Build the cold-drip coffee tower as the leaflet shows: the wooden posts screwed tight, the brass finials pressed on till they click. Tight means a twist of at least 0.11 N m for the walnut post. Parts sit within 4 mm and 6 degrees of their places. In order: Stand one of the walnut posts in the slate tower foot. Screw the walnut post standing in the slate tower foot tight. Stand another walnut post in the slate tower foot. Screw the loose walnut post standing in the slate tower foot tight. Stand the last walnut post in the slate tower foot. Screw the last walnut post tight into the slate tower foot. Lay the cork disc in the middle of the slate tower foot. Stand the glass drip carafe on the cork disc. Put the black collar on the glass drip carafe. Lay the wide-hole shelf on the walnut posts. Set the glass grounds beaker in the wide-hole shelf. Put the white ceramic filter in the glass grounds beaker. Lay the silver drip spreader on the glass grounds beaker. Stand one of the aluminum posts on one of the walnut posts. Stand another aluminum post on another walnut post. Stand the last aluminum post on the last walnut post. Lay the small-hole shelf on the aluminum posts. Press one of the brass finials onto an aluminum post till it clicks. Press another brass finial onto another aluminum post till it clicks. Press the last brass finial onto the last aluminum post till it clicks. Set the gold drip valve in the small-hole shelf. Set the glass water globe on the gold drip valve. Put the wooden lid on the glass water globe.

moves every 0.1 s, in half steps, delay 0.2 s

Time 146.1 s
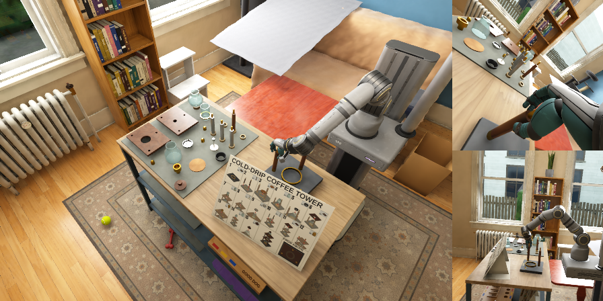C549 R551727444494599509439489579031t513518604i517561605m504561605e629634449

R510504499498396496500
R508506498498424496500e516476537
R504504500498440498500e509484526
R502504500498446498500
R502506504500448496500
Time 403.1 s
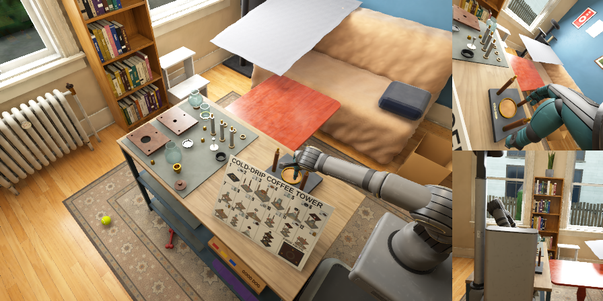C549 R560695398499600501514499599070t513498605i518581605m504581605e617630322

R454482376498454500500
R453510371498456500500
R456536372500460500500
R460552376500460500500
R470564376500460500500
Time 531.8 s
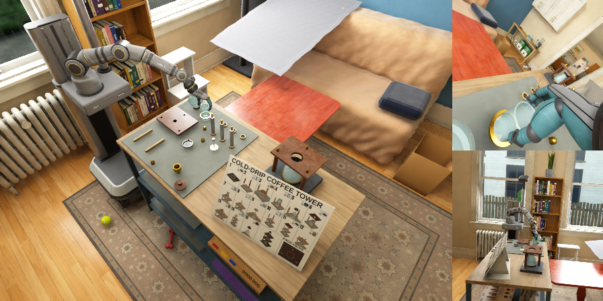C549 R465742545507600497589492456050t513504605i518566606m503567606e365668563

Rt500511500i500493499
Rt501511499i500492498m500496499
Rt501511499m500495499
R498490498i499492499
R496470496
R489444483500502498500
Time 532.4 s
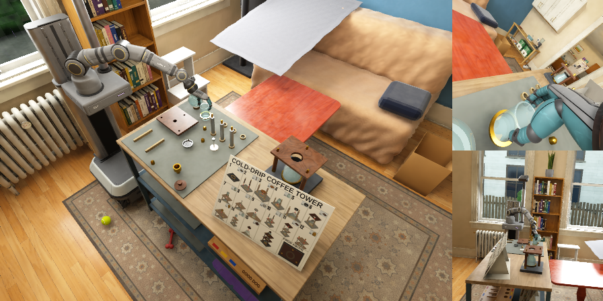C549 R465742545507600497589492456046t513506604i518564605m503565605e365667563

R478422463500506498500
R463410438500508500500
R452406417500512500500
R443408405500514502500
R437412397500514502500
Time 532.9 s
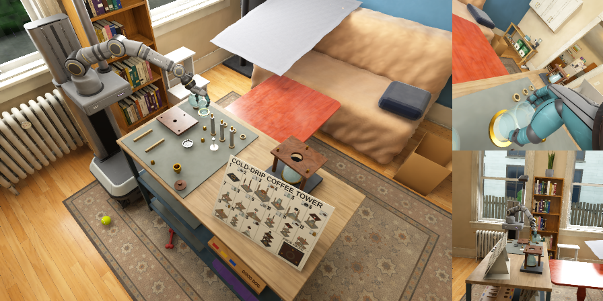C549 R462730539507600496588492453046t513506604i517564605m503565605e361656560

R435416393500514502500
R434422388500514500500
R434426388500516500500
R432428388500516500500
R432428386500516500500
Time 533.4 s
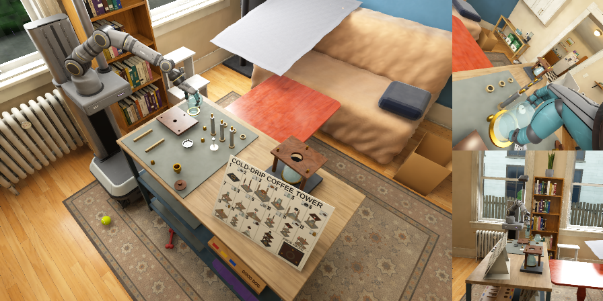C549 R450713519507600496583492445046t513506604i517564605m503565605e351642553

R432428384500514502500
R436432391500514502500
R441438401500512502500
R450448417500510500500
R463462438500508500500
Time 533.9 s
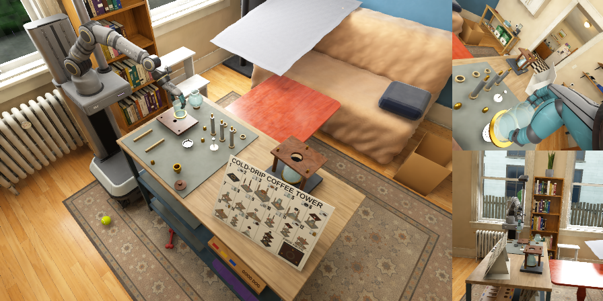C549 R437699497506600495577492437046t513506604i517564605m503565605e342636545

R476474461
Rt499512500i500493499
hold
hold
hold
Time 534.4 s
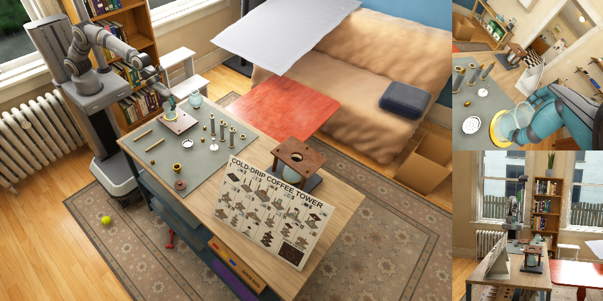C549 R431692487506600495574492434046t512506604i518564605m503565605e340635543

B499499500
B493495501
B482486502
B468477503
B458469504
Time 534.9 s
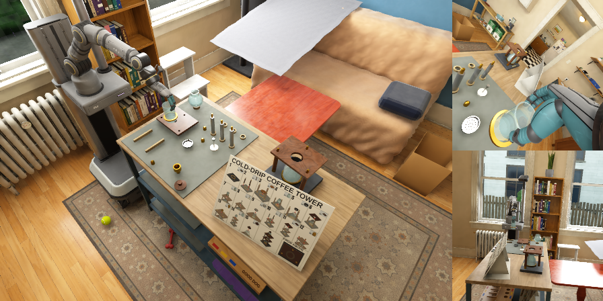C549 R430693487505600495574493434046t512506605i518564605m503565605e336635543

Rt502512500 B453465504
B454465504
B459469504
B469476503
B482486502
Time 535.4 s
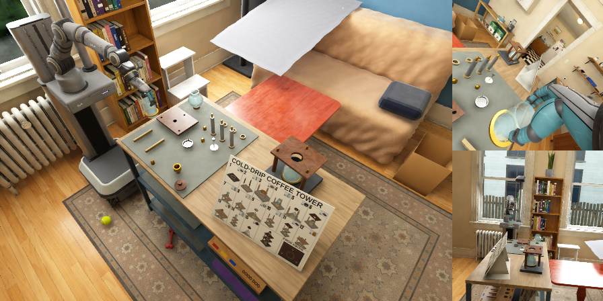C549 R401690495507600494575491435046t513506605i518564605m503565605e312637546

B492492501
B495487503
B492473505
B487457507
B484447509
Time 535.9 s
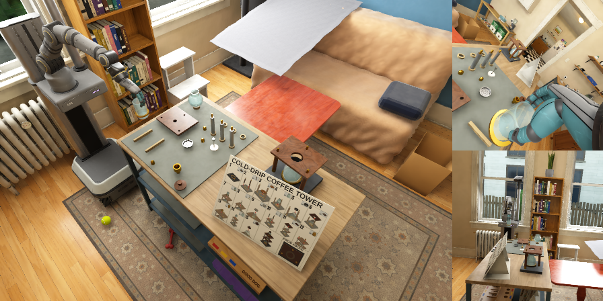C549 R395693494505600495576493435046t513506605i518564605m503565605e303638544

Rt500512499 B483441510
R508502494 B482440510
B483444509
B486452508
B490465507
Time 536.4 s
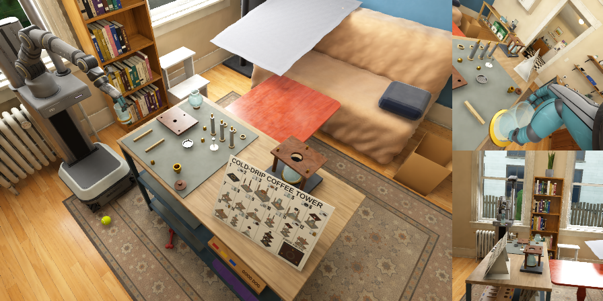C549 R372692483506600495578492438046t513506605i518564605m503565605e279638530

B494479504
B497491503
B499493508
B499488517
B498479527
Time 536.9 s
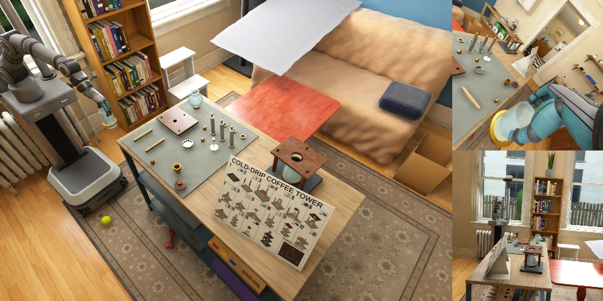C549 R362692478506600495579492439046t513506605i518564605m503565605e270638525

B497471537
B497464546
B496458554
B496451561
B496446569
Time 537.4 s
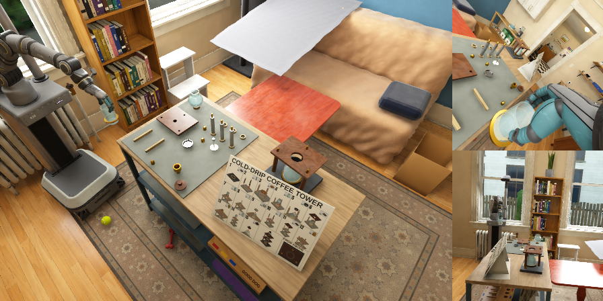C549 R361692487507600496586492449046t513506605i518564605m503565605e263638521

B497441575
B497437580
B496434583
B496432586
B497431589
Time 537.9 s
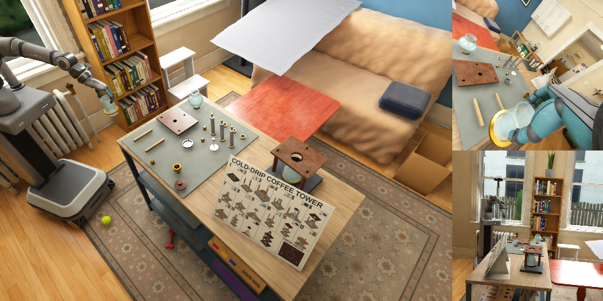C549 R355692503507600498596492472046t513506605i518564605m503565605e251638512

B497430590
B497430589
R500500508 B496431587
B497433584
B497437580
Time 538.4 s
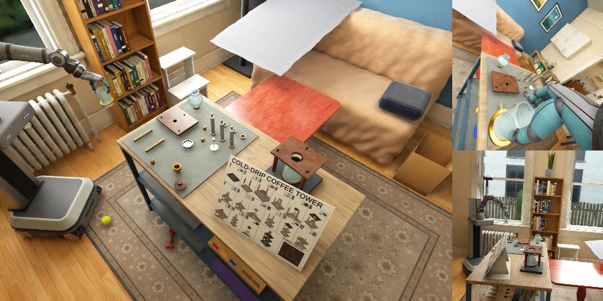C549 R343692520508600500600492503046t513506605i518564605m503565605e240637498

B497441576
B496445570
B496450563
B496456556
R504502504 B497462548
